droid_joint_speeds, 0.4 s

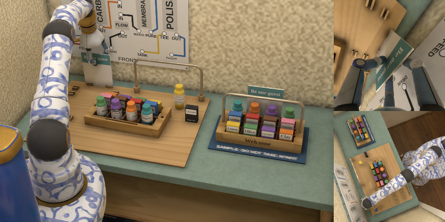R joints -17 59 -9 47 5 64 11, 718 152 125, 19 0 -98, 98 0 19, 14, tips 0 -16 144, 12 7 144, -13 7 144. Torso joints 536. Base. Camera -830 -599 1091, 78 24 -58, 27 -96 -3

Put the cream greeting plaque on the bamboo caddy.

[0.00, 0.03, 0.00, 0.05, 0.00, -0.08, 0.00, 0.83, 0.000, -0.004, 0.002, 0.003, 0.001, 0.002, -0.002, 0.002, 0.002, 0.000, 0.000, 0.000, 0.000]
